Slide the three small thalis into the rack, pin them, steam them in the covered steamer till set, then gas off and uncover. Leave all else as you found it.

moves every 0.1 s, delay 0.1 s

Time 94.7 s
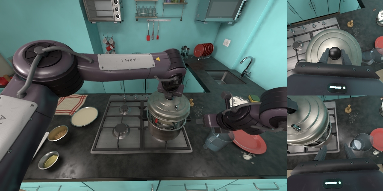C539 R571606325499582557600500501056e628552240 L536596361521582553592501462038e453527296 E500539

hold
hold
hold
L498506498
L498514498500500499500
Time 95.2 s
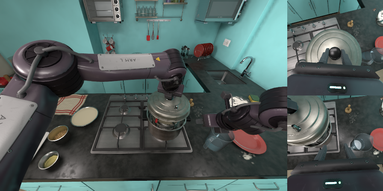C539 R570606325499582557600500501056e628552240 L536596361521582553592501462038e453527296 E500539

L497522498
L496527498
L497526498
L498520498
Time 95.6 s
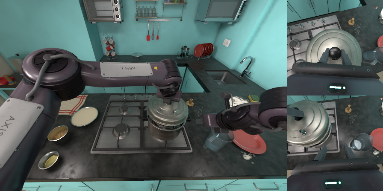C539 R570606325499582557600500501056e629552240 L535608361522582553592500462038e452533299 E500539

L499513497
L499509497
L498507498
L498508499500500500524
